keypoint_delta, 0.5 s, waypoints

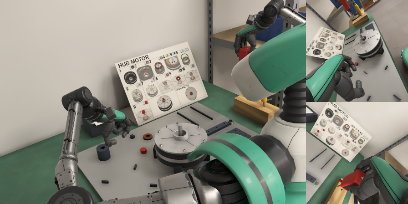R 332 446 1197, 0 100 0, -58 0 81, 35, tips 17 21 124, 21 72 125, 4 72 125, -12 71 122, -28 86 110. L -159 551 803, 0 100 0, -62 0 -79, 16, tips 17 -25 106, 17 -69 108, 6 -44 74, -10 -40 66, -21 -39 60. Base. Camera 742, -4 46 88, 100 9 0

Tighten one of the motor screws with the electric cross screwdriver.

R402477400499499516502500478t502542482i499475492m500487496r500493498l500499500 L499500499504500504498500497t500500500i500500500m500500500r500500500l500500500 B500500500
